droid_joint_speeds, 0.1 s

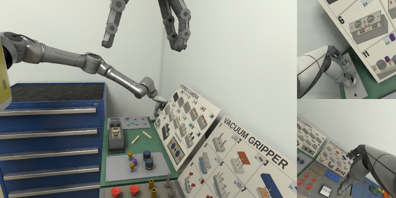R joints 81 85 -40 99 -93 92 -146, 570 -335 499, 0 0 -100, 100 0 0, 104, tips 9 -10 133, 25 112 135, 7 113 135, -11 113 131. L joints 63 50 -83 64 59 -34 47, 823 381 23, 0 0 -100, -100 -1 0, 20, tips 16 -26 122, 17 -75 124, 7 -49 68, -11 -47 60. Torso joints 793. Base. Camera 516 -672 509, 19 93 -32, 98 -19 4

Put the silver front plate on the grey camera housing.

[0.00, 0.00, 0.00, 0.00, 0.00, 0.01, 0.00, 0.00, 0.000, 0.000, 0.000, 0.000, 0.000, 0.000, 0.000, 0.000, 0.000, 0.000, 0.000, 0.000, -0.20, 0.58, 0.15, 1.08, -0.61, -0.29, 0.67, 0.95, 0.010, -0.021, 0.004, 0.009, 0.019, -0.003, 0.000, 0.000, 0.000, 0.000, 0.000, 0.000, -0.001, 0.000, 0.000, 0.00]
